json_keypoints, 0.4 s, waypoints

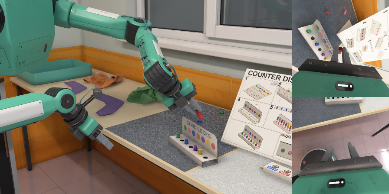R 444 -190 114, 42 46 -78, 74 -68 0, 49. L 713 22 159, 57 45 -69, 79 -6 61, 13. Camera 766 -1111 552, -19 94 -29, 98 19 -2
{"right": {"points": [393.2, -245.6, 207.4, 418.2, -166.9, 113.6, 469.3, -213.9, 113.5]}, "left": {"points": [645.2, -31.5, 242.2, 726.4, 21.0, 169.3, 700.4, 23.0, 149.2]}}

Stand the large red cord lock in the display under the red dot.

{"right": {"points": [393.3, -244.7, 207.2, 418.3, -166.1, 113.3, 469.4, -213.0, 113.3]}, "left": {"points": [635.8, -80.0, 217.1, 726.5, -40.5, 147.5, 704.7, -23.6, 135.2]}}
